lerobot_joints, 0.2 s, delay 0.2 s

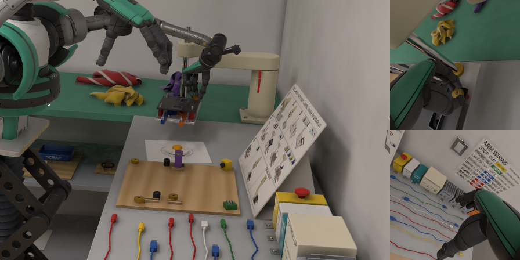R joints 12 98 35 94 98 -95 9, 394 -473 455, 0 0 -100, 100 0 0, 96, tips 15 -12 123, 21 106 124, 4 106 125, -13 107 122, -28 104 102. L joints 109 58 -120 64 -101 104 -46, 472 557 136, 1 0 -100, 68 -74 1, 14, tips 17 -32 124, 23 -59 124, 6 -63 125, -9 -40 61, -21 -40 55. Torso joints 294. Base. Camera 566 -1638 713, -4 95 -31, 99 7 8
{"right_j1.pos": 12.4, "right_j2.pos": 98.3, "right_j3.pos": 35.0, "right_j4.pos": 93.9, "right_j5.pos": 97.7, "right_j6.pos": -95.1, "right_j7.pos": 8.8, "right_grip.pos": 100, "right_thumb_x.pos": 15.0, "right_thumb_y.pos": -12.0, "right_thumb_z.pos": 123.1, "right_index_x.pos": 21.1, "right_index_y.pos": 105.7, "right_index_z.pos": 124.2, "right_middle_x.pos": 4.0, "right_middle_y.pos": 106.2, "right_middle_z.pos": 125.3, "right_ring_x.pos": -12.5, "right_ring_y.pos": 106.7, "right_ring_z.pos": 121.6, "right_little_x.pos": -28.2, "right_little_y.pos": 104.4, "right_little_z.pos": 102.2, "left_j1.pos": 108.9, "left_j2.pos": 57.9, "left_j3.pos": -120.3, "left_j4.pos": 63.9, "left_j5.pos": -101.0, "left_j6.pos": 103.7, "left_j7.pos": -45.5, "left_grip.pos": 14, "left_thumb_x.pos": 17.5, "left_thumb_y.pos": -32.4, "left_thumb_z.pos": 123.5, "left_index_x.pos": 23.5, "left_index_y.pos": -59.0, "left_index_z.pos": 123.8, "left_middle_x.pos": 5.7, "left_middle_y.pos": -62.9, "left_middle_z.pos": 124.7, "left_ring_x.pos": -9.5, "left_ring_y.pos": -40.2, "left_ring_z.pos": 61.1, "left_little_x.pos": -20.7, "left_little_y.pos": -39.9, "left_little_z.pos": 54.6, "t1.pos": 293.6, "forward.pos": 0.0, "left.pos": 0.0, "turn_left.pos": 0.0}

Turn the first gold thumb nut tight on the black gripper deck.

{"right_j1.pos": 12.4, "right_j2.pos": 98.5, "right_j3.pos": 35.0, "right_j4.pos": 94.1, "right_j5.pos": 97.8, "right_j6.pos": -95.0, "right_j7.pos": 8.9, "right_grip.pos": 100, "right_thumb_x.pos": 14.9, "right_thumb_y.pos": -11.9, "right_thumb_z.pos": 123.1, "right_index_x.pos": 21.1, "right_index_y.pos": 105.6, "right_index_z.pos": 124.3, "right_middle_x.pos": 3.9, "right_middle_y.pos": 106.2, "right_middle_z.pos": 125.3, "right_ring_x.pos": -12.6, "right_ring_y.pos": 106.7, "right_ring_z.pos": 121.6, "right_little_x.pos": -28.2, "right_little_y.pos": 104.3, "right_little_z.pos": 102.2, "left_j1.pos": 116.6, "left_j2.pos": 74.6, "left_j3.pos": -122.4, "left_j4.pos": 89.4, "left_j5.pos": -120.1, "left_j6.pos": 88.5, "left_j7.pos": -73.6, "left_grip.pos": 0, "left_thumb_x.pos": 15.5, "left_thumb_y.pos": -46.4, "left_thumb_z.pos": 119.3, "left_index_x.pos": 22.4, "left_index_y.pos": -56.2, "left_index_z.pos": 123.2, "left_middle_x.pos": 5.8, "left_middle_y.pos": -55.9, "left_middle_z.pos": 122.0, "left_ring_x.pos": -9.5, "left_ring_y.pos": -40.7, "left_ring_z.pos": 57.6, "left_little_x.pos": -20.9, "left_little_y.pos": -40.4, "left_little_z.pos": 51.6, "t1.pos": 293.4, "forward.pos": -0.3, "left.pos": 0.1, "turn_left.pos": 0.0}
